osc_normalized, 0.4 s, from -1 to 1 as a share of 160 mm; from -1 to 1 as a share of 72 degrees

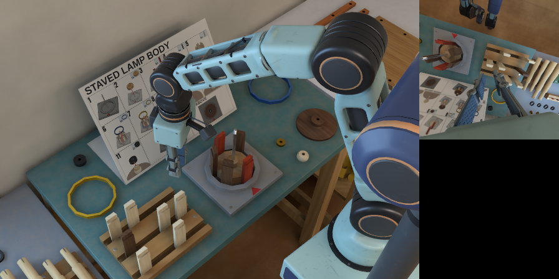R 415 200 1042, 0 0 -100, -56 83 0, 24. Base. Camera -178 590 2028, 48 -39 -78, -62 -78 1

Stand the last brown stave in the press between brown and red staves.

[0.000, 0.000, 0.000, 0.000, 0.000, 0.000, 0.65, -0.067, 0.294, 0.000]
